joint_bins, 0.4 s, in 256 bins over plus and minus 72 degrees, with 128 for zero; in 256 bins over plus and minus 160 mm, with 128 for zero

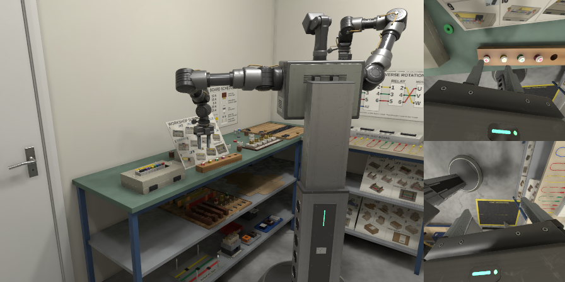R joints -30 146 62 116 -78 47 101, 417 -259 531, 0 0 -100, 90 -44 0, 110. L joints 75 96 -102 120 -65 -12 -39, 252 562 138, 0 1 -100, 51 -86 -1, 45. Torso joints 903. Base. Camera -1524 515 635, 97 0 -25, 0 -100 -1

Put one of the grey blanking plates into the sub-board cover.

128 128 128 128 128 128 128 255 127 111 132 137 121 123 112 105 128 128 128 128
